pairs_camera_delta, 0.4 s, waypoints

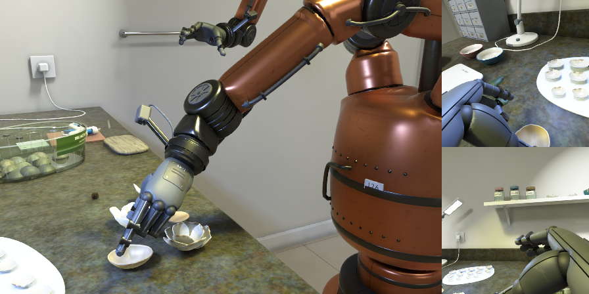R -40 -249 1004, -4 66 -75, -89 -37 -28, 81, tips 13 -10 103, 18 89 104, 3 90 105, -11 90 102. L -126 113 565, -59 78 19, -7 -28 96, 60, tips 13 10 103, 13 -89 104, 5 -36 64, -8 -34 55. Camera 328, 0 -96 -28

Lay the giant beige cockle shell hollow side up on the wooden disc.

R: position x=+0 y=+0 z=+0 | L: position x=+0 y=+5 z=+4 rotation rx=+0.0 ry=+0.3 rz=-1.1 grip=-8 thumb thumb_x=+0 thumb_y=-6 thumb_z=+1 index index_x=+0 index_y=+6 index_z=+1 middle middle_x=+0 middle_y=+0 middle_z=-1 ring ring_x=+0 ring_y=+0 ring_z=+0
